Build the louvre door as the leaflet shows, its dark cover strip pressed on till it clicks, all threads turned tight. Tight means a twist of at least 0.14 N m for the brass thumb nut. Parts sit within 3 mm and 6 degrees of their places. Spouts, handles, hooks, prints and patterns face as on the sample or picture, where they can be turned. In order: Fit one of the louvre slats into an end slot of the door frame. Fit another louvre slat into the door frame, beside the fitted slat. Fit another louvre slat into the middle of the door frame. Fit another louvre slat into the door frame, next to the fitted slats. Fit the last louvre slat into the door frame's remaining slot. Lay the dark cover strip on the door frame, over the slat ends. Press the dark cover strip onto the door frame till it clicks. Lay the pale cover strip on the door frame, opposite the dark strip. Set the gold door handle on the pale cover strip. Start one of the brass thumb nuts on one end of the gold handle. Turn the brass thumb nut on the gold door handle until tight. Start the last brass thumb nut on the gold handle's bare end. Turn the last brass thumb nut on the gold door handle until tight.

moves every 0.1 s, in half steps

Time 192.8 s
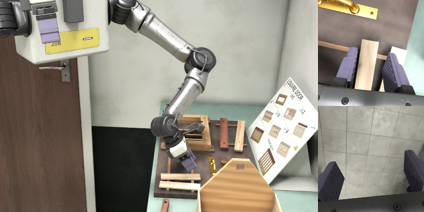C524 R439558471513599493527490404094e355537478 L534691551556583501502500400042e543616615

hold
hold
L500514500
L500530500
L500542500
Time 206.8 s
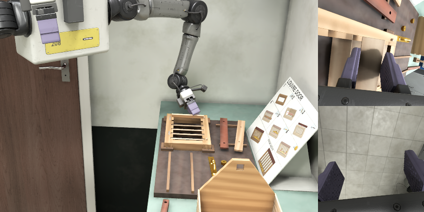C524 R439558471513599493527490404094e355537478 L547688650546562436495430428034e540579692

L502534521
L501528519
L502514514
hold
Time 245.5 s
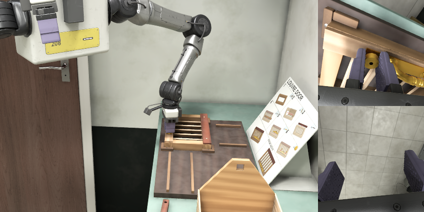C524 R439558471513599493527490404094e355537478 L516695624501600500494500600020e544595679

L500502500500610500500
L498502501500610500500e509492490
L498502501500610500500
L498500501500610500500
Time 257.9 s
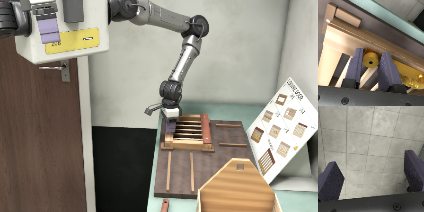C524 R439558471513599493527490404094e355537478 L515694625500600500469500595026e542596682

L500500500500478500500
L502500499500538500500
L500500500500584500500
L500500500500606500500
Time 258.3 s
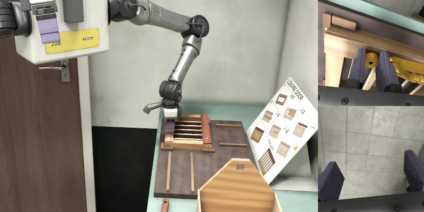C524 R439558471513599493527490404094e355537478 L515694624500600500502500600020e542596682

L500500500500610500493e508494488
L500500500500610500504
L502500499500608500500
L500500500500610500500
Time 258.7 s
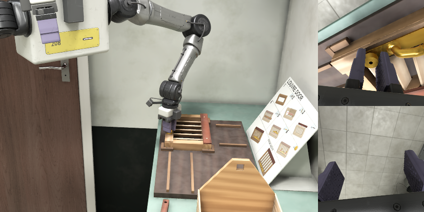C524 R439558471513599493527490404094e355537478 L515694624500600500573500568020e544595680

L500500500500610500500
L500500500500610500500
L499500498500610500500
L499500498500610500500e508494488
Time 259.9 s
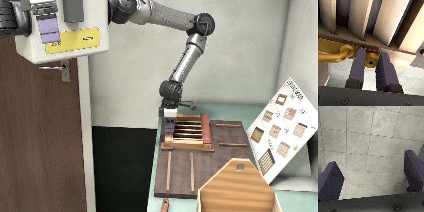C524 R439558471513599493527490404094e355537478 L516694624500600500492500400020e547592675

L500500500500610500500
L500500500500610500500
L500500500502608499500
L500500500502610499500
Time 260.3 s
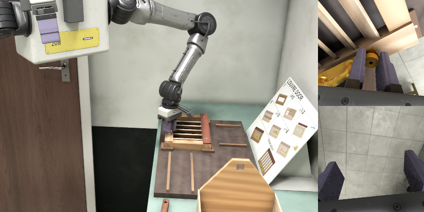C524 R439558471513599493527490404094e355537478 L516694624500600501423501436020e548591673

L500500500500610500500
L501500502500610500500
L501500502500602500500
L501500502500566500500
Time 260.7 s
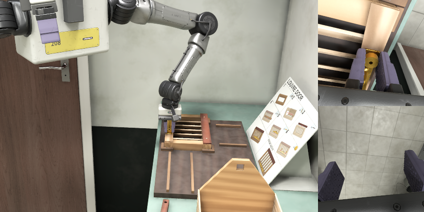C524 R439558471513599493527490404094e355537478 L515694624501600500400501506020e550590670

hold
hold
hold
L501500502500502500510
L501500502500496500506
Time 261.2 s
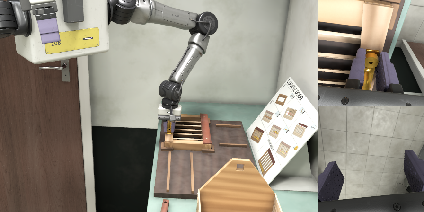C524 R439558471513599493527490404094e355537478 L515694624501600500401501511020e550590670

L501500502500458500500
L501500502500416500500e498502505
L500500500500394500500
L501500497500390500500
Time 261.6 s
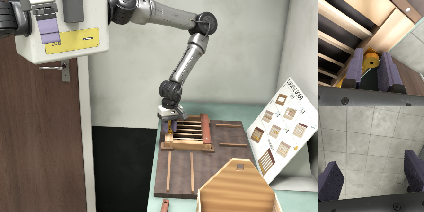C524 R439558471513599493527490404094e355537478 L516694624500600501412501453026e549591671

L500500500500390500500
L498500501500390500500
L499500498500390500500
L500500500500390500500
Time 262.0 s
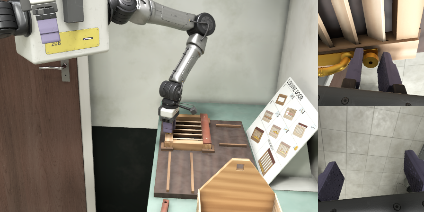C524 R439558471513599493527490404094e355537478 L516694624500600501472501404026e548592674

L500500500500390500500
L500500500500390500500
L500500500500392500500
L500500500500390500500e497502503
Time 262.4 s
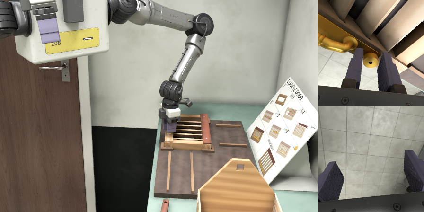C524 R439558471513599493527490404094e355537478 L516694624499600500549501413026e546593676

L500500500500390500500
L501500497500390500500
L500502500500390500500
L498502501500392500500
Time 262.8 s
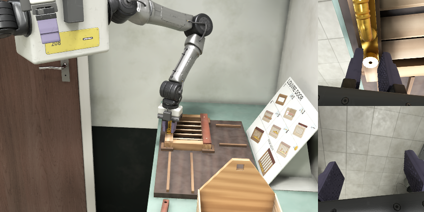C524 R439558471513599493527490404094e355537478 L516695624499600500597500475026e545594678

L500500500500390500500
L500500500500390500500
L500500500500390500500
L500500500500390500500
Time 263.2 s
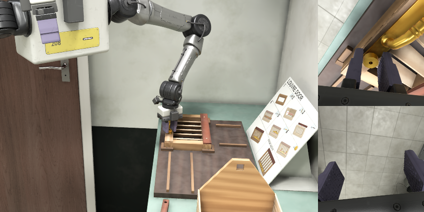C524 R439558471513599493527490404094e355537478 L516695624500600499585500552026e544595680

L500500500500390500500e498502501
L500500500500390500500
L501500497500390500500
L498500501500390500500
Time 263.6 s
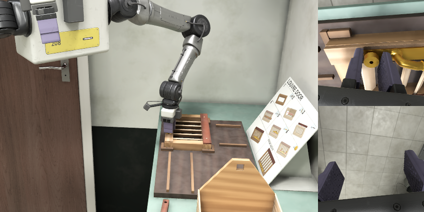C524 R439558471513599493527490404094e355537478 L516695624500600500521500598026e543596681

L498500501500390500500
L500500500500398500489
L502500499500432500500
L500500500500478500500
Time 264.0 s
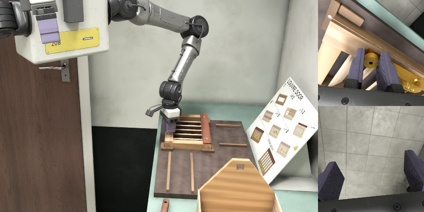C524 R439558471513599493527490404094e355537478 L515695624500600500463500593022e542597682

L500500500500538500500
L500500500500584500500
L500500500500606500492
L500500500500610500500
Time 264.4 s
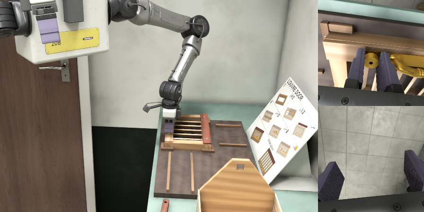C524 R439558471513599493527490404094e355537478 L515695624500600500521500598021e542596681

L500500500500610500500e510492487
L500500500500610500500
L500500500500610500500
L500500500500610500500
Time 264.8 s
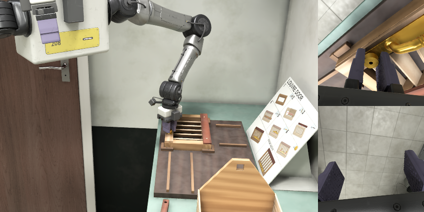C524 R439558471513599493527490404094e355537478 L515695624500600500585500552021e544595679

L500500500500610500500
L500500500500610500500
L500500500500610500500
L500500500500610500500
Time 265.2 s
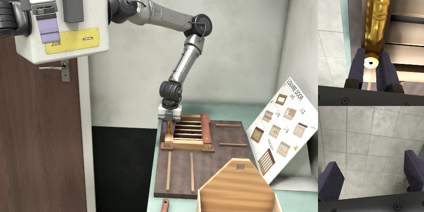C524 R439558471513599493527490404094e355537478 L515695624500600500597500475021e545594678

L500500500500610500500
L500500500500610500500e508494488
L500500500500610500500
L500500500500610500500
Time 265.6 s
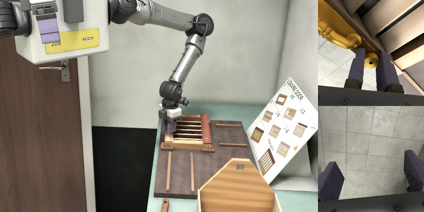C524 R439558471513599493527490404094e355537478 L515695624500600500550500413021e546593676

L500500500500610500500
L501500502500610500500
L501500502500608500500
L501500502500610500500e509492486
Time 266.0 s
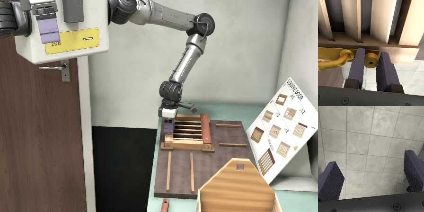C524 R439558471513599493527490404094e355537478 L515695624500600500472500404021e547592675

L501500502500610500500
L500500500500610500500
L500500500500610500500
L500500500500604500500
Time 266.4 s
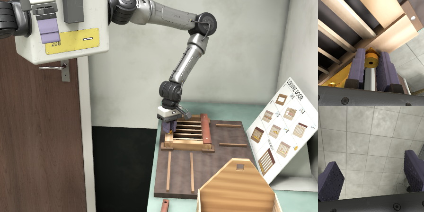C524 R439558471513599493527490404094e355537478 L515695624500600500412500453021e549591672

L501500502500566500500
hold
hold
L500500500500500500500
L500500500500508500500
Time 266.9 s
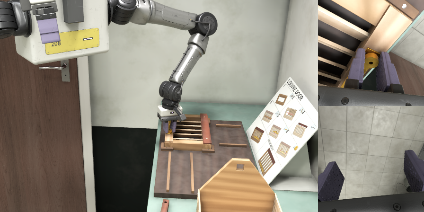C524 R439558471513599493527490404094e355537478 L515695624500600500404500471021e549591671

L500500500500542500500
L500500500500574500500
L500498500500558500500
L501498502500524500500
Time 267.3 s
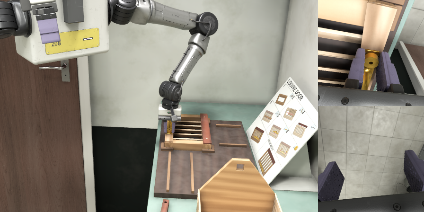C524 R439558471513599493527490404094e355537478 L515695624500600500400500508021e550590670

hold
hold
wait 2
L500498500500502500510
L500498500500496500505
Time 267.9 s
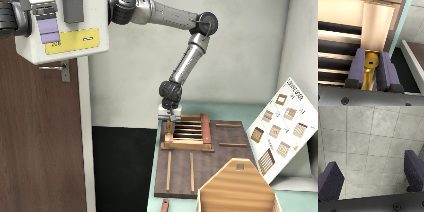C524 R439558471513599493527490404094e355537478 L515695624500600500400500510021e550590670

L500498500500458500500
L500498500500416500500
L500500500500396500500
L500500500500392500500
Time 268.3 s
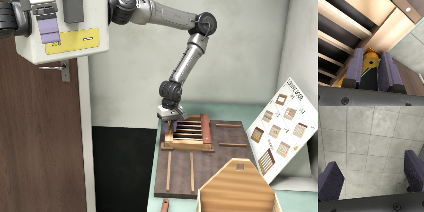C524 R439558471513599493527490404094e355537478 L515695624500600501412500453026e549591672

L500500500500390500500e495504504
L500500500500390500500
L502500499500390500500
L500500500502390499500
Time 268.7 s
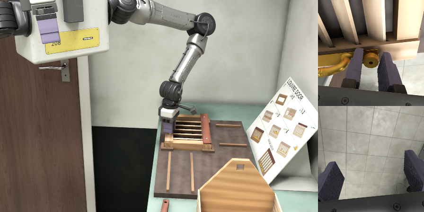C524 R439558471513599493527490404094e355537478 L516695624500600501473500404026e548592674

L500500500502390499500
L500500500500390500500
L500500500500390500500
L500500500500390500500
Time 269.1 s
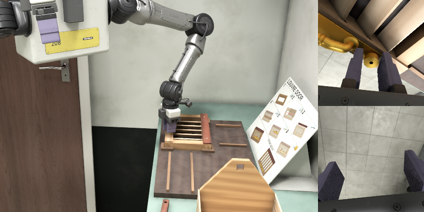C524 R439558471513599493527490404094e355537478 L515695624499600501550501414026e546593676

L500500500499392498500
L500500500499392498500
L500500500500390500500e497502503
L499500498500390500500
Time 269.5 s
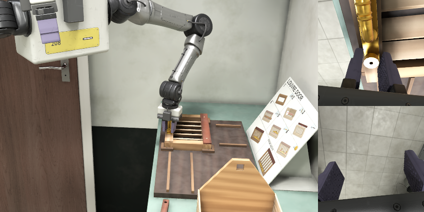C524 R439558471513599493527490404094e355537478 L516695624500600500597500476026e545594678

L501500497500390500500
L500500500500390500500
L501500502500390500500
L500500500500390500500
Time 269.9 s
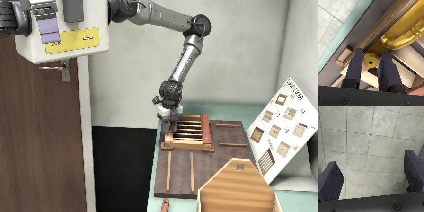C524 R439558471513599493527490404094e355537478 L516695624500600500585500553026e544595679

L500500500500392500500
L500500500500392500500
L500500500500390500500e499502503
L500500500500390500500
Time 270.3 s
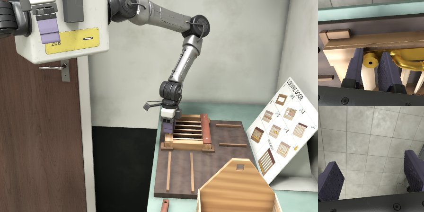C524 R439558471513599493527490404094e355537478 L516695624500600500522500598026e543596681

L501500497499390498500
L498500501500396500488
L498500501500432500500
L501500502500478500500
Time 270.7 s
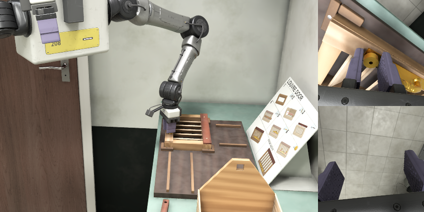C524 R439558471513599493527490404094e355537478 L516695624501600500463500593021e542597682

L500500500500538500500
L500500500500584500500
L500500500500606500500
L500500500500610500493
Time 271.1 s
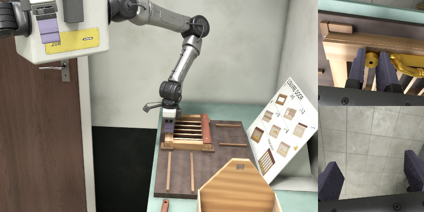C524 R439558471513599493527490404094e355537478 L516695624500600500521500598020e542596681

L500500500500610500504
L500500500500610500500e509492490
L500500500500610500500
L500500500500610500500
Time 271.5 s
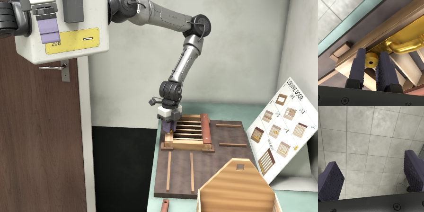C524 R439558471513599493527490404094e355537478 L516695624500600500585500552020e544595680

L500500500500610500500
L500500500500610500500
L500500500500612500500
L500500500500612500500
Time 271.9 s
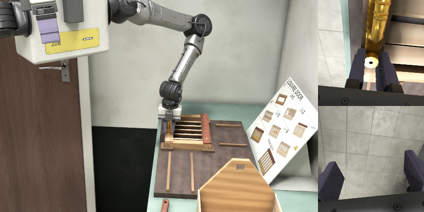C524 R439558471513599493527490404094e355537478 L515695624500600500597500477020e545594678

L500500500500612500500e508494488
L500500500500614500500
L500500500500614500490
L500500500500612500500
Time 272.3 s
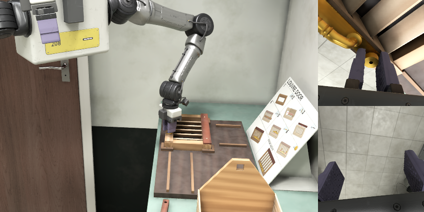C524 R439558471513599493527490404094e355537478 L515695624499600500550501414021e546593676

L500500500500610500504
L500500500500612500500
L500500500500614500490e507494486
L500500500500612500500
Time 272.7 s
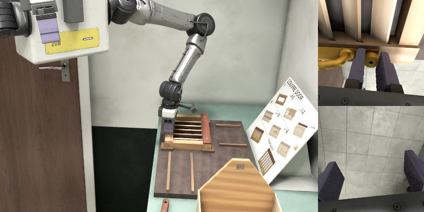C524 R439558471513599493527490404094e355537478 L515695624500600501473501404021e547592674

L502500499500610500500
L500500500500614500500
L500500500500614500500
L500500500500604500500
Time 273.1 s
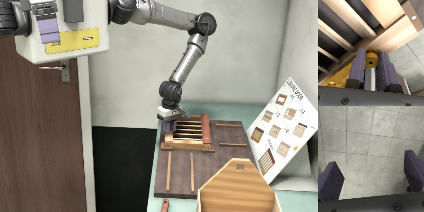C524 R439558471513599493527490404094e355537478 L516695624500600501412501452020e549591672

L500500500500566500504
L500500500500530500500
hold
hold
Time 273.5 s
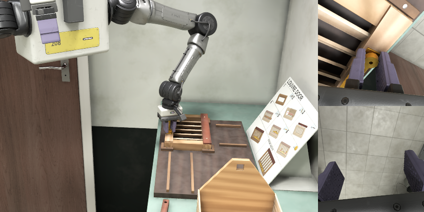C524 R439558471513599493527490404094e355537478 L516695624500600501404500470020e549591672

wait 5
L500502500
hold
hold
L500502500500544500500e506496489
L500502500500580500500
L500502500500564500500
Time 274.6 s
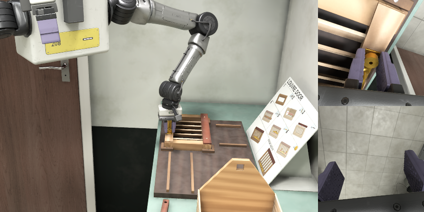C524 R439558471513599493527490404094e355537478 L516695624500600500400500498022e550590670

L500500500500526500500
hold
hold
L501500502500542500500
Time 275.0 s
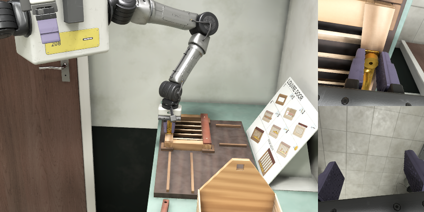C524 R439558471513599493527490404094e355537478 L515695624500600500400500509021e550590670

L501500502500578500500
L502500499500562500500
hold
hold
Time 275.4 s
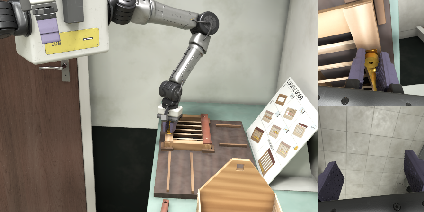C524 R439558471513599493527490404094e355537478 L516695624500600500410500544020e551589668

hold
L500500500500504500510
L500500500500504500507
hold
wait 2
